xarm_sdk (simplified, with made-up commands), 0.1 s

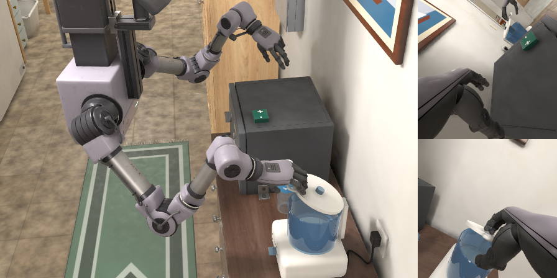R 603 -252 297, 34 25 -91, 91 16 38, 55, tips 15 12 124, 24 82 125, 5 82 126, -14 82 121, -36 83 109. L 546 361 382, 41 11 -91, -62 77 -19, 90, tips 15 6 124, 25 -99 126, 5 -99 125, -11 -40 66, -27 -38 59. Base. Camera 583 -1407 1263, -14 81 -57, 99 14 -5
right.set_servo_cartesian([603.2, -252.1, 297.2, 157.0, -10.1, 104.1])
right.set_gripper_position(487)
right.move_thumb(15.0, 12.0, 124.2)
right.move_index(23.7, 81.8, 125.3)
right.move_middle(5.0, 82.2, 125.5)
right.move_ring(-13.9, 82.3, 121.3)
right.move_little(-35.5, 82.5, 109.4)
left.set_servo_cartesian([545.8, 361.4, 382.4, -168.4, 22.4, -136.7])
left.set_gripper_position(798)
left.move_thumb(15.2, 6.0, 124.1)
left.move_index(25.3, -99.5, 125.6)
left.move_middle(5.0, -98.9, 125.5)
left.move_ring(-11.3, -39.8, 65.9)
left.move_little(-27.1, -37.7, 59.1)
base.move(0.0, 0.0, 0.0)

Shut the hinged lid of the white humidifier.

right.set_servo_cartesian([590.4, -254.8, 265.2, 157.2, -10.3, 104.2])
right.set_gripper_position(486)
right.move_thumb(15.1, 11.9, 124.2)
right.move_index(23.4, 82.2, 125.0)
right.move_middle(5.0, 81.6, 126.0)
right.move_ring(-14.4, 82.0, 121.3)
right.move_little(-35.9, 82.2, 109.8)
left.set_servo_cartesian([545.8, 361.5, 382.4, -168.4, 22.5, -136.7])
left.move_thumb(15.3, 5.9, 124.1)
left.move_index(25.5, -99.4, 125.6)
left.move_middle(5.0, -99.1, 125.5)
left.move_ring(-11.3, -39.8, 66.0)
left.move_little(-27.2, -38.0, 58.6)
